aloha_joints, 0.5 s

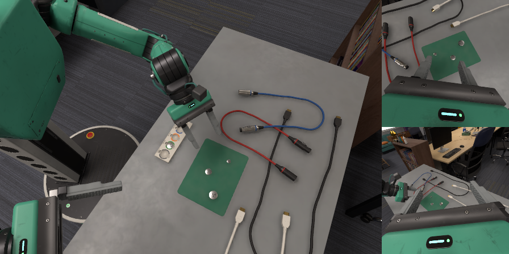R joints 24 72 18 134 -104 66 24, 502 -357 347, 89 34 -30, 36 -93 3, 110. L joints 57 8 -48 104 -138 88 10, 618 -97 123, 47 -50 -73, -80 -58 -12, 61. Torso joints 560. Camera 613 -380 703, -6 47 -88, 100 8 -2
[1.001, 0.131, -0.846, 1.809, -2.414, 1.538, 0.183, 0.56, 0.426, 1.257, 0.308, 2.347, -1.814, 1.159, 0.418, 1.00, 0.560]

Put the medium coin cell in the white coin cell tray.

[0.998, -0.004, -0.919, 1.557, -2.406, 1.541, 0.224, 0.56, 0.430, 1.259, 0.305, 2.348, -1.813, 1.157, 0.420, 1.00, 0.560]
